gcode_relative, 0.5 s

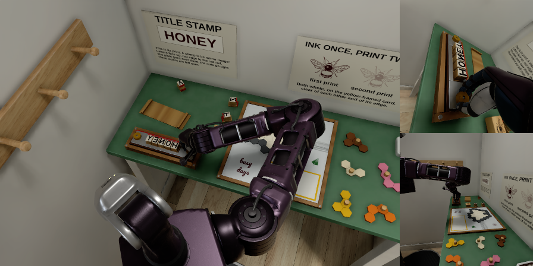R 449 -101 40, 1 1 -100, 95 32 1, 19, tips 11 23 104, 20 53 106, 5 55 106, -8 35 47, -18 35 43. Base. Camera -107 -69 980, 54 -7 -84, -29 -95 -10

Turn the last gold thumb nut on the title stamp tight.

G91 G1 X-1.1 Y0.0 Z-0.5 A0.0 B0.4 C32.8 S38.9
M100 (thumb) 1.9 -9.6 0.3
M100 (index) -0.6 14.2 -0.7
M100 (middle) 0.1 10.2 0.3
M100 (ring) 0.1 0.0 4.3
M100 (little) 0.1 -1.3 5.0
